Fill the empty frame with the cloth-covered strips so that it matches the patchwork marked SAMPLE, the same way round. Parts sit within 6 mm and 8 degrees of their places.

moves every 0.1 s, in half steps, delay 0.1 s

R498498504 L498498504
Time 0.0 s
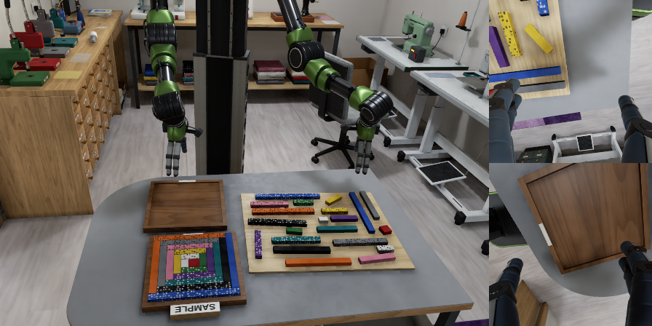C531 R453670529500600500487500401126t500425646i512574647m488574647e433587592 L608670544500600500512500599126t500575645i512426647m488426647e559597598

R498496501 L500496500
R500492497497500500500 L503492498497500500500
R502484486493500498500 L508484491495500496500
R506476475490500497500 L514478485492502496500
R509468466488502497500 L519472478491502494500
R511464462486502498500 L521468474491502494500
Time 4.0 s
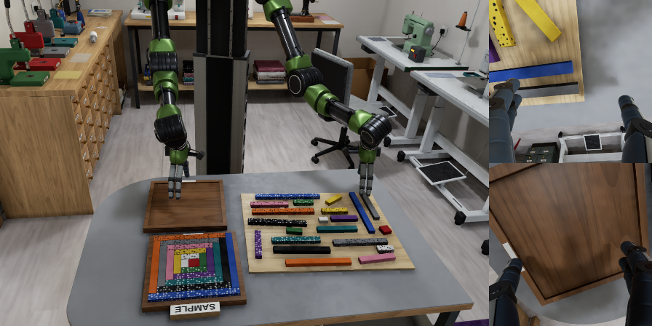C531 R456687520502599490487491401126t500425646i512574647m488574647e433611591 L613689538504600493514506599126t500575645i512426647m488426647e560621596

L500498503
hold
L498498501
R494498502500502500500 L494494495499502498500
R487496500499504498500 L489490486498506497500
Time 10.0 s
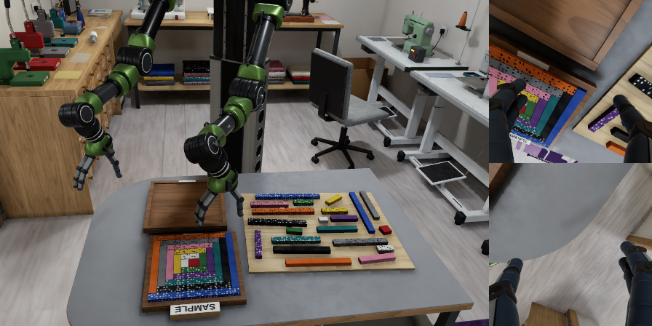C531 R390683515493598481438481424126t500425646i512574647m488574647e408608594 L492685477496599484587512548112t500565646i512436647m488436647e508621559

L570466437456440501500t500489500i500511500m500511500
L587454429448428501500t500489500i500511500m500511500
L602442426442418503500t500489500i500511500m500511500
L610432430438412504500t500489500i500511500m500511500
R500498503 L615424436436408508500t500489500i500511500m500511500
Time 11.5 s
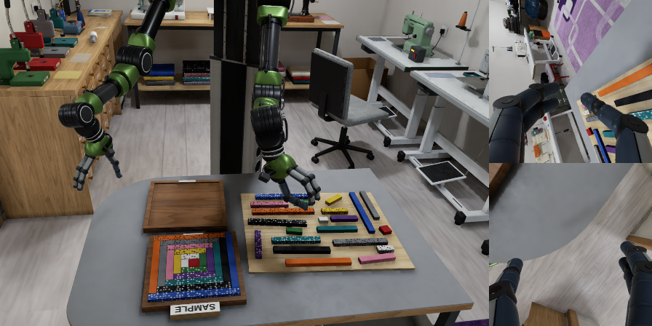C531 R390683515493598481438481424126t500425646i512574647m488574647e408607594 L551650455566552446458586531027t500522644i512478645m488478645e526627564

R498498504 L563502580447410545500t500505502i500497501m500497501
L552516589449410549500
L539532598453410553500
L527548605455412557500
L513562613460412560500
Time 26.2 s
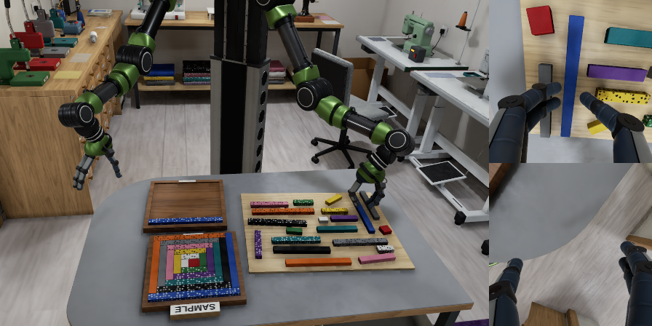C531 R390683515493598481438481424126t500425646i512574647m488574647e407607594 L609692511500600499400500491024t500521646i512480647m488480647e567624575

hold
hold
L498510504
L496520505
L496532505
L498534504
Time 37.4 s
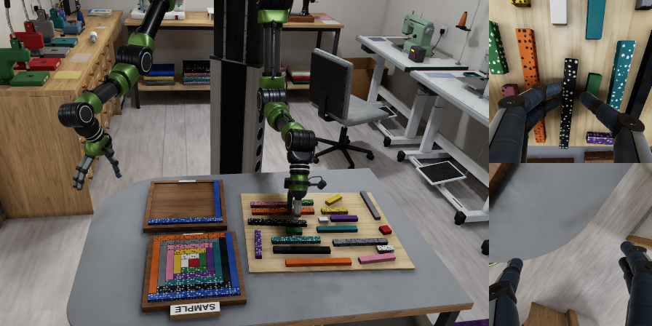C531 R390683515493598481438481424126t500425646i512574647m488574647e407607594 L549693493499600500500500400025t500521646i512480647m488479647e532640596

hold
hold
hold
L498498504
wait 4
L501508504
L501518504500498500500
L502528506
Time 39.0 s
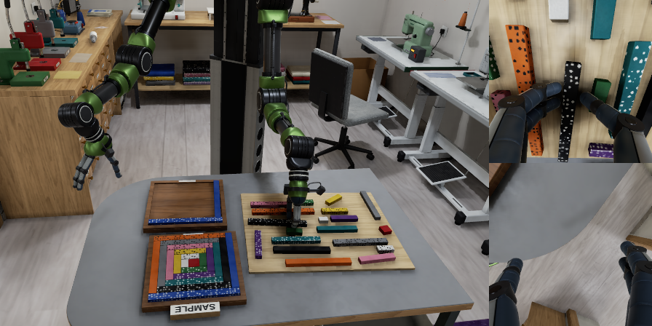C531 R390683515493598481438481424126t500425646i512574647m488574647e407607594 L549699493500600500501500400025t500521646i512480647m488479647e532640596

hold
L500498503
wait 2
Lt500495500i500506500m500506500
hold
Lt500495500m500506500
Li500506500m500506500
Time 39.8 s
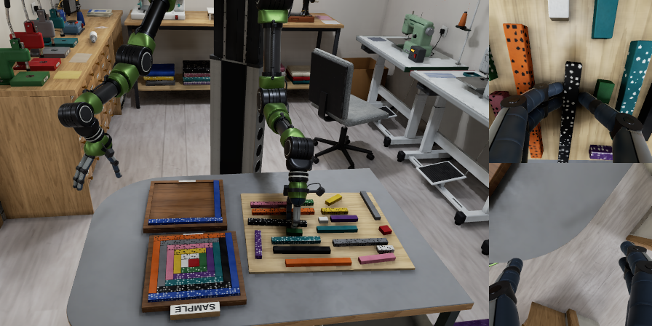C531 R390683515493598481438481424126t500425646i512574647m488574647e407607594 L549700493500600500501500400019t500518646i512483647m488483647e532640596

Lt500497499i500503499m500503499
Lt500493498i500505498m500505498
Lt500490496i500506497m500507497
hold
L500496503t500490496i500508497m500508497
L500494503
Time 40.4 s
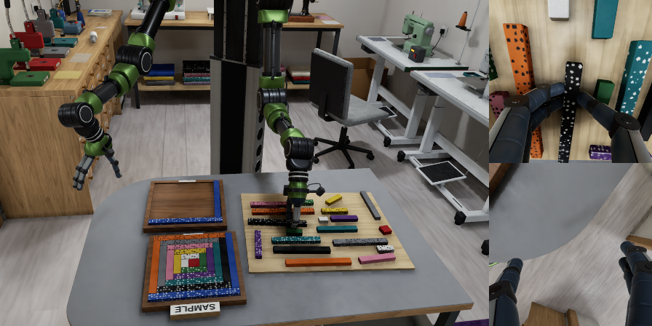C531 R390683515493598481438481424126t500425646i512574647m488574647e407607594 L549700493500600500501500400015t500517645i512484647m488484647e532640596

L500490503
L500484503
L496474501502504499500
L488460501502510499500
L473450501503524500500
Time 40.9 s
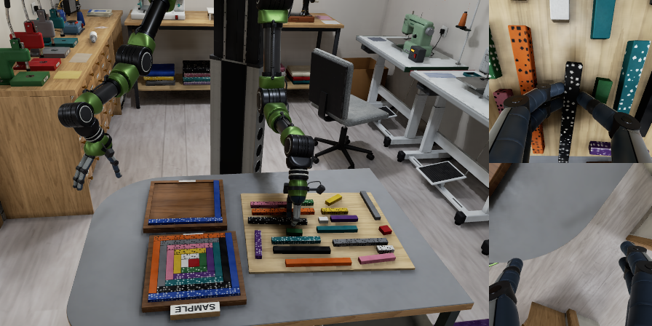C531 R390683515493598481438481424126t500425646i512574647m488574647e407607594 L549698493500600500500500400015t500516645i512485647m488484647e532640596

L454448502504542499500
L430452503507562500500
L407460503510584497500
L388470502512598496500
L376478501512610496500
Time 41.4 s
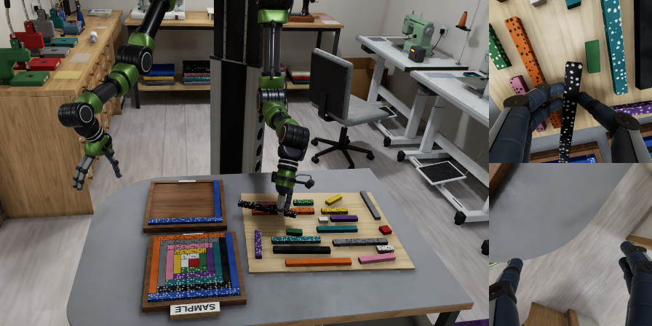C531 R390683515493598481438481424126t500425646i512574647m488574647e407607594 L537689493502600504465505407015t500516645i512485647m488484647e531640594

L370486501511614494500
L368492502510618493500
L367496503508618491500
L365496504507618490500
L366498506504618489500
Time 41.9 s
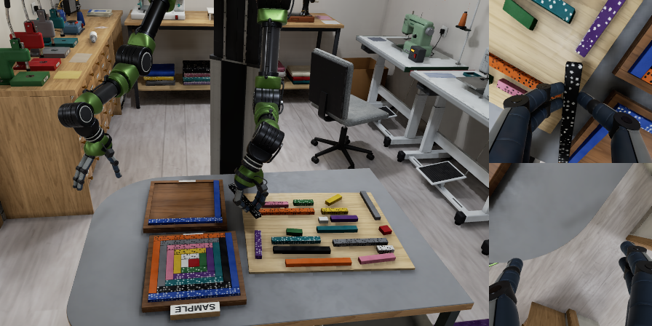C531 R390683515493598481438481424126t500425646i512574647m488574647e407607594 L512687493513599506410514459015t500516645i512485647m488484647e527637585

L366498506502618489500
L366498506499618488500
L365498507499616488500
L365502507496616488500
L365506507494616489500
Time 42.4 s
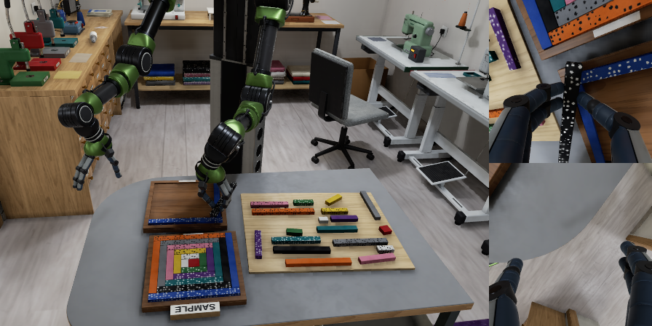C531 R390683515493598481438481424126t500425646i512574647m488574647e407607594 L486687493522597491410523537015t500516645i512485647m488484647e517632576

L366508506491616492500
L369510506490614493500
L379510506491606494500
L395512507492592496500
L418510507493572498500
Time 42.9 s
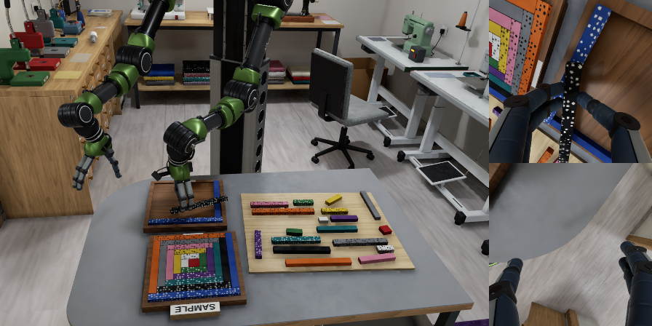C531 R390683515493598481438481424126t500425646i512574647m488574647e407607594 L460689494513595471462532587015t500516645i512485647m488484647e503627570

L442506506494550499500
L464504505496532501500
hold
hold
L500498503500502500500
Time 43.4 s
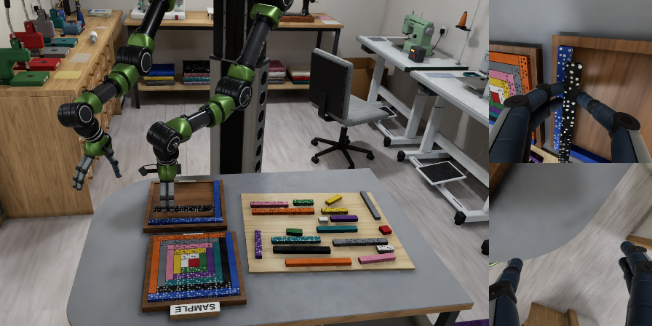C531 R390683515493598481438481424126t500425646i512574647m488574647e407607594 L450691494504594466489535593015t500516645i512485647m488484647e497624569

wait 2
L501498502
hold
L500506500499498498500
L496520498498496497500
L493530498
L494532499
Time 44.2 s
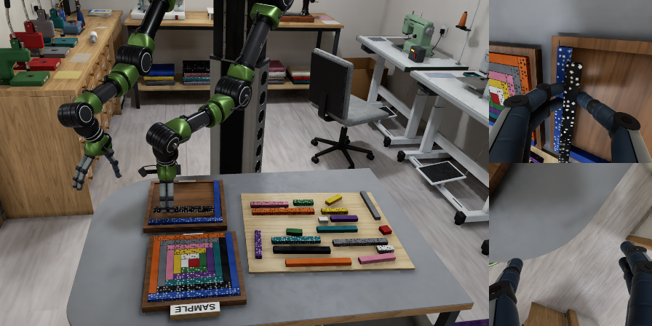C531 R390683515493598481438481424126t500425646i512574647m488574647e407607594 L450692494505594465489535593015t500516645i512485647m488484647e497623569

L502524499
L514514495
L518506494
hold
L508500501
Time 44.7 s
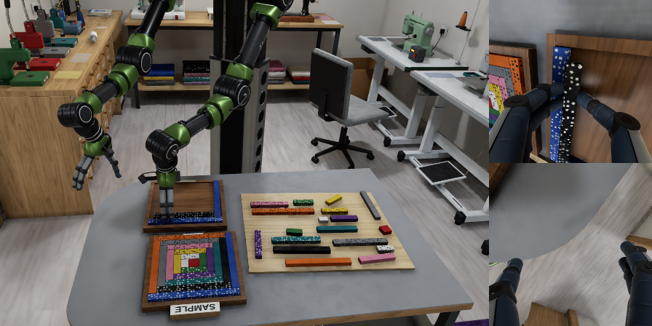C531 R390683515493598481438481424126t500425646i512574647m488574647e407607594 L450697493506593465489536593015t500516645i512485647m488484647e496622567

L502498506
hold
hold
hold
hold
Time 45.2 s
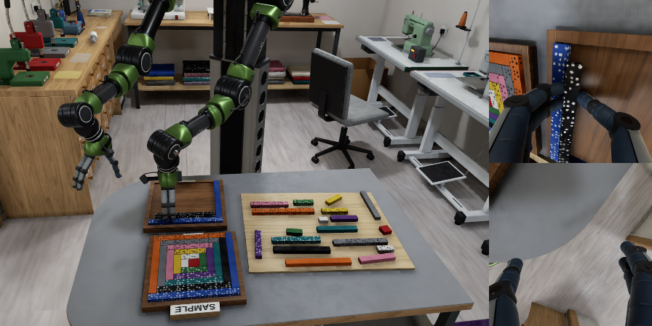C531 R390683515493598481438481424126t500425646i512574647m488574647e407607594 L451697493506593465489536593015t500517645i512485647m488485647e496623568

L500498503
Lt500493498i500506498m500507497
Lt500498499i500502499m500502499
Lt500501500i500499500m500499500
Lt500502500i500498500m500498500
Lt500503500i500496500m500497500
Lt500503500i500496500m500496500
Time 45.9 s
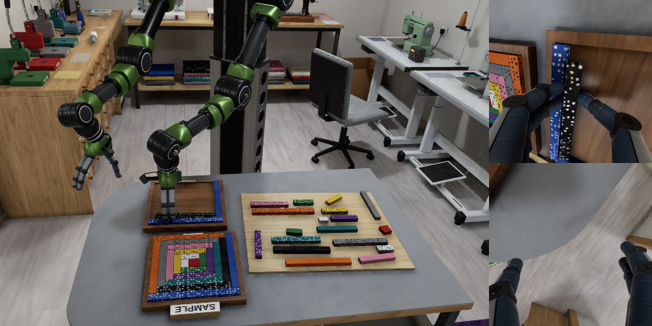C531 R390683515493598481438481424126t500425646i512574647m488574647e407607594 L451697493506593465489536593018t500518646i512483647m488483647e496623568

Lm500496500
hold
Lm500499500
L501492502
L502482503499498498500
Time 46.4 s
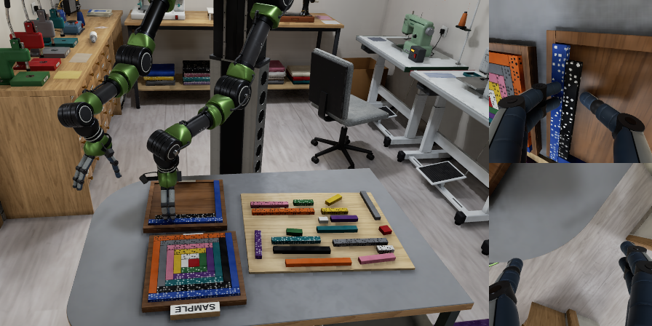C531 R390683515493598481438481424126t500425646i512574647m488574647e407607594 L451697493506593465489536593025t500521646i512479647m488479647e496623568

L510468500500492500500
L522458499502484499500
L543456490504468502500
L566458485507450502500
L595466476508426504500
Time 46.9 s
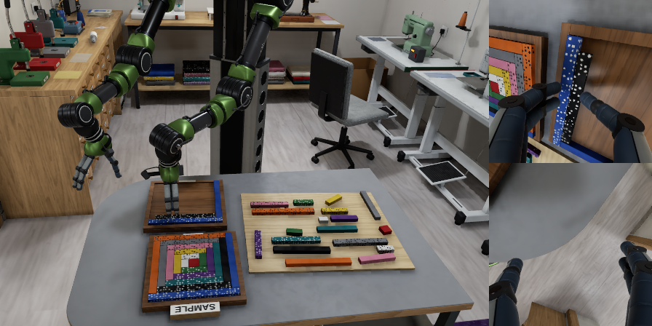C531 R390683515493598481438481424126t500425646i512574647m488574647e407607594 L454690492509594466479535591025t500521646i512479647m488479647e498624568

L618470471509408506500
L636478465509394508500
L645484463509386508500
L649490462508384511500
L651494464507382512500
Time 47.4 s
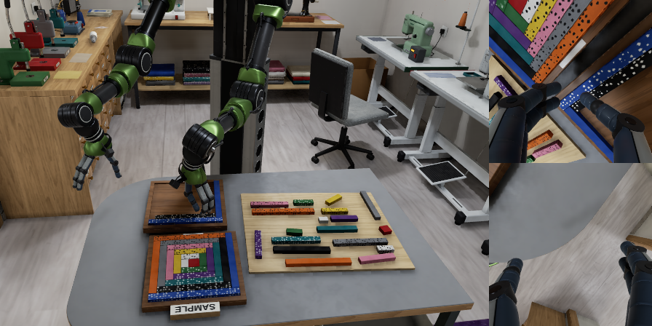C531 R390683515493598481438481424126t500425646i512574647m488574647e407607594 L479686485522596483425527561025t500521646i512479647m488479647e508626566

L652496463502382513500
L651496464501382514500
L652496463498382514500
L653496464495382514500
L653500464494382512500
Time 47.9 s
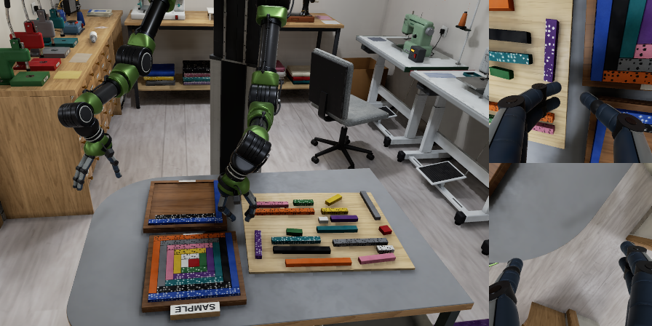C531 R390683515493598481438481424126t500425646i512574647m488574647e407607594 L509685478518598503402518487025t500521646i512479647m488479647e522627565

L655504466491382512500
L653508464490382510500
L655514466487382510500
L652518465488384507500
L647520466485390504500
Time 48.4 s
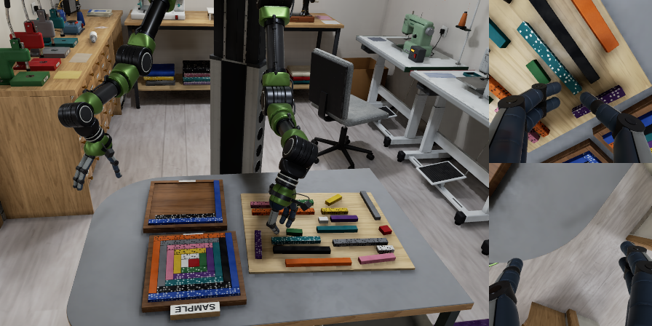C531 R390683515493598481438481424126t500425646i512574647m488574647e407607594 L539687470504600507442509419025t500521646i512479647m488479647e534628566

L631520471486402501500
L610520477487418500500
L581516484490440497500
L554512489493460498500
L528506494496478498500
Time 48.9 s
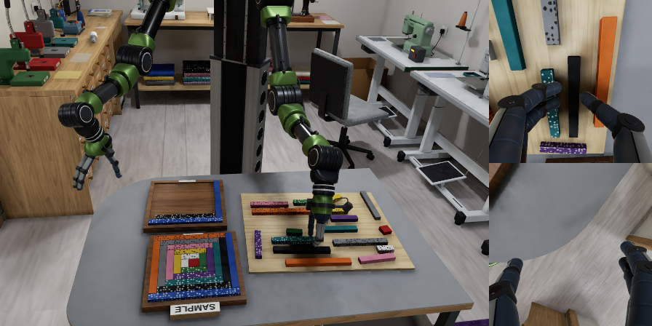C531 R390683515493598481438481424126t500425646i512574647m488574647e407607594 L563692465500600501498501400025t500521646i512479647m488479647e541627566

hold
L504498502499496498500
hold
hold
hold
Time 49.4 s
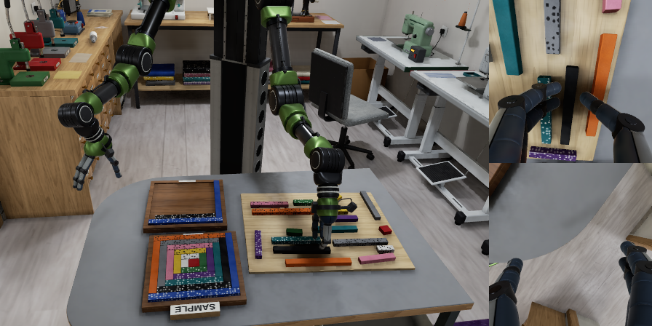C531 R390683515493598481438481424126t500425646i512574647m488574647e407607594 L565692464500600500505500400025t500521646i512479647m488479647e542626565

L498508501
L498522501
L497532502
L498536504
L498532504
L500524503
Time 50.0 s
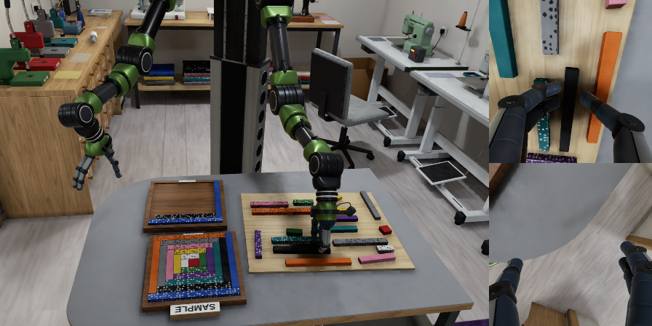C531 R390683515493598481438481424126t500425646i512574647m488574647e407607594 L565697464500600500505500400025t500521646i512479647m488479647e542626564

hold
L500504503
hold
hold
Lt500495500i500506500m500506500
hold
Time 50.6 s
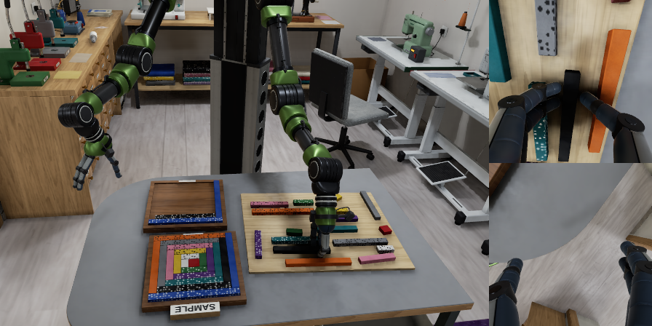C531 R390683515493598481438481424126t500425646i512574647m488574647e407607594 L565700464500600500505500400025t500521646i512479647m488479647e542625563

Lt500495500m500506500
Li500506500m500507500
Lt500497499i500503499m500503499
Lt500494498i500505498m500505498
Lt500490496i500506497m500506497
Lm500507497
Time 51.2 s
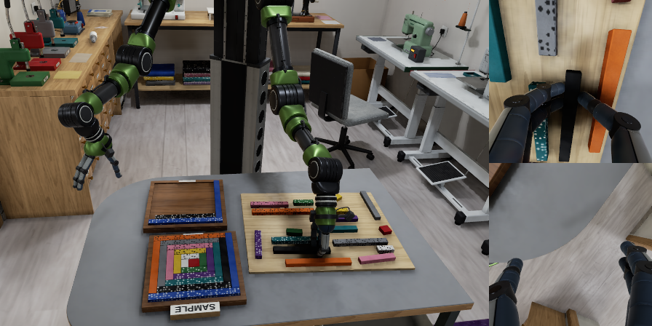C531 R390683515493598481438481424126t500425646i512574647m488574647e407607594 L565700464500600500505500400016t500518646i512485647m488485647e542625563

Lt500490496i500507497m500508497
L500494503
L500488503
L498484504t500491497
L494474505500502500500
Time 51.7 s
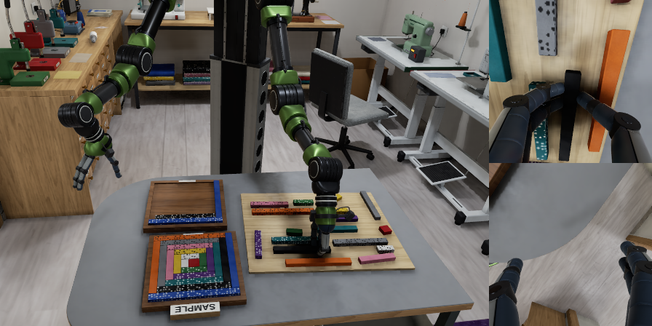C531 R390683515493598481438481424126t500425646i512574647m488574647e407607594 L565699464500600500505500400015t500516645i512485647m488484647e542625564

L483460510503506500500
L464450519504516499500
L441448532507526500500
L412452546512540499500
L383460561514554499500
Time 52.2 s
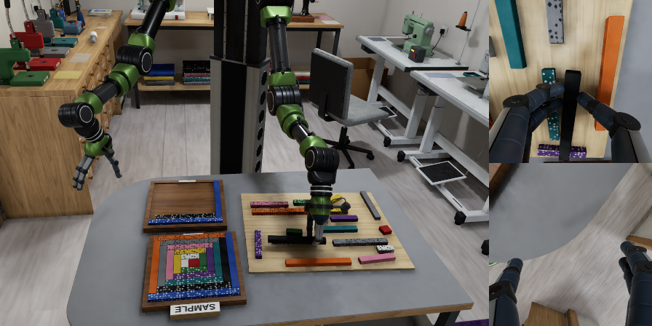C531 R390683515493598481438481424126t500425646i512574647m488574647e407607594 L559692467501600502496502400015t500516645i512485647m488485647e540628567

L360470573518566497500
L343480581519576496500
L336488584520580493500
L332494587518584491500
L331502588517586490500
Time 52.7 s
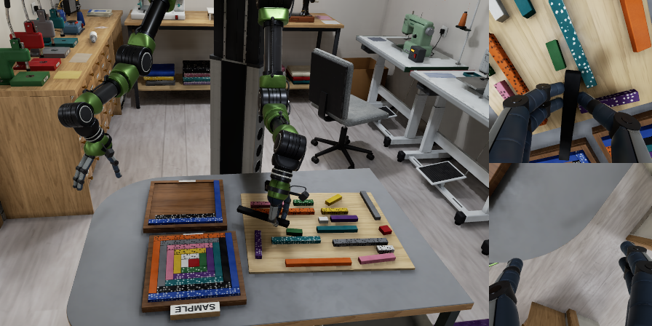C531 R390683515493598481438481424126t500425646i512574647m488574647e407607594 L531687481508599512452514413015t500516645i512485647m488485647e531633575

L329506589518588487500
L329510589516588485500
L334512588514588485500
L346514581511582484500
L366512571508572487500
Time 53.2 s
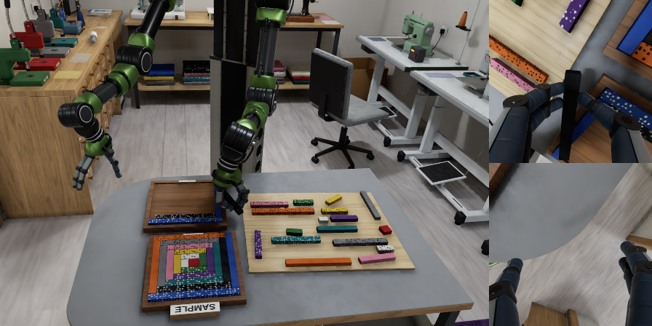C531 R390683515493598481438481424126t500425646i512574647m488574647e407607594 L499689498526596512414528457015t500516645i512485647m488485647e521636582

L395510557504558489500
L427508543502542493500
L455506527502526496500
hold
hold
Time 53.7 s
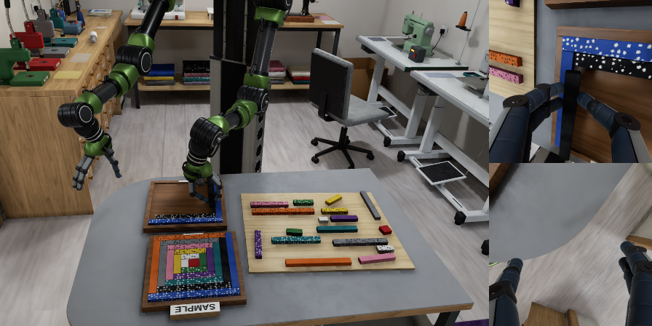C531 R390683515493598481438481424126t500425646i512574647m488574647e407607594 L481691507535594504407535488015t500516645i512485647m488485647e514636586

hold
L500498503501500502500
hold
hold
L500512503503500500500
L500526503504498499500
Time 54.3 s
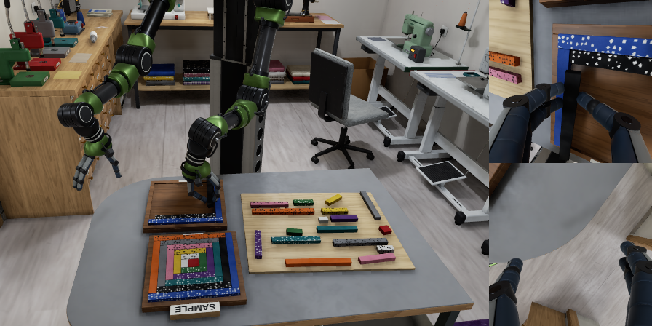C531 R390683515493598481438481424126t500425646i512574647m488574647e407607594 L481691507535594504407535489015t500516645i512485647m488485647e514636586

L500534503
L501532502
L506520498
L511510494
L511502494
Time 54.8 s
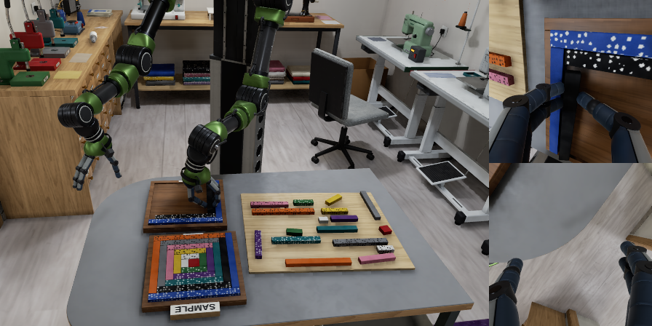C531 R390683515493598481438481424126t500425646i512574647m488574647e407607594 L481696507535593506407536489015t500516645i512485647m488485647e514636585

hold
L501500502
L496500505
hold
hold
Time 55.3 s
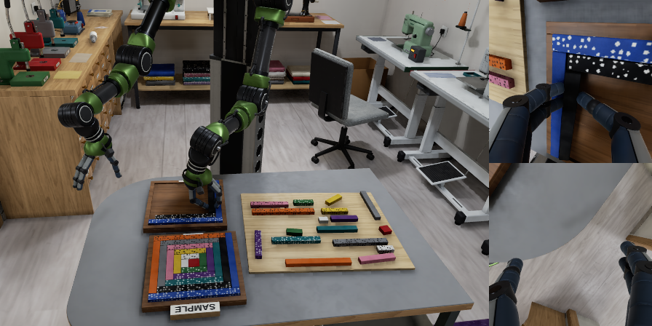C531 R390683515493598481438481424126t500425646i512574647m488574647e407607594 L482697506535593506407536489015t500516645i512484647m488484647e514636584

hold
hold
Lt500493498i500506499m500507498
Lt500498499i500502499m500502499
Lt500501500i500499500m500499500
Lt500502500i500498500m500498500
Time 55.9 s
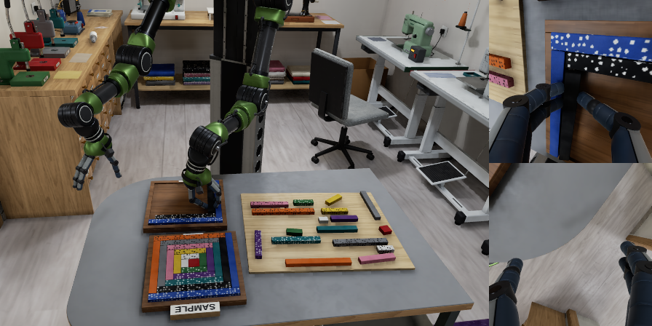C531 R390683515493598481438481424126t500425646i512574647m488574647e407607594 L481697507535593506407536489016t500517645i512484647m488484647e514636584

Lt500503500i500496500m500496500
Lt500503500
Li500497500m500497500
Lt500501500m500498500
L498496501
L498490501
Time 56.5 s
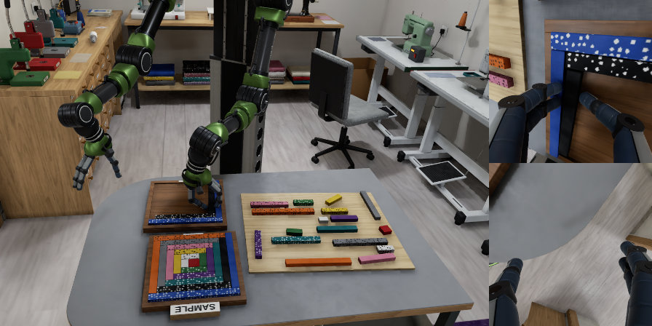C531 R390683515493598481438481424126t500425646i512574647m488574647e407607594 L482697507535593506407536489024t500521645i512480647m488480647e514636584

L501482502
L510468497500496500500
L522458493500488503500
L545456483499474506500t500501500
L568458474497460510500
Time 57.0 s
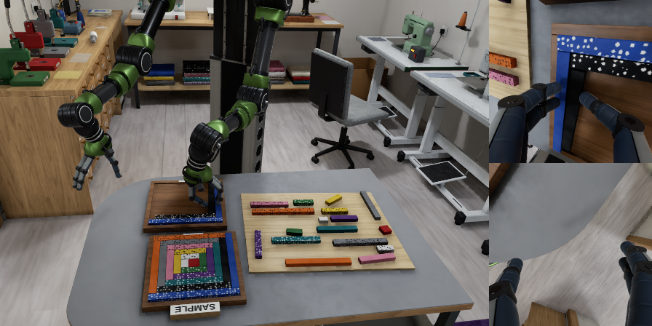C531 R390683515493598481438481424126t500425646i512574647m488574647e407607594 L483693506535594507407535488024t500521645i512480647m488479647e514636584

L601466461496444511500
L624470451492430513500
L643478444491420514500
L654486441488414514500
L660494439485412514500
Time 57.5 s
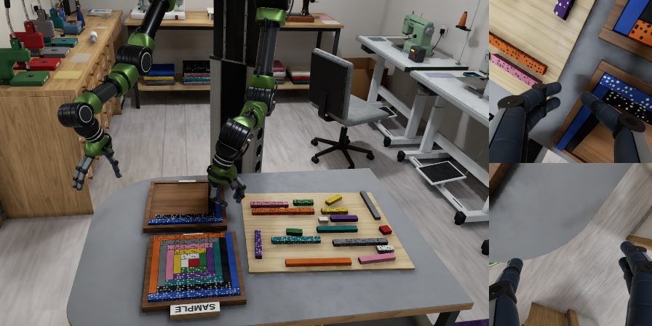C531 R390683515493598481438481424126t500425646i512574647m488574647e407607594 L501687498523596515416527453025t500522645i512480647m488479647e521636583

L664500439484412512500
L664508439480412510500
L663514440480414507500
L657520442479416506500
L651522444480422503500
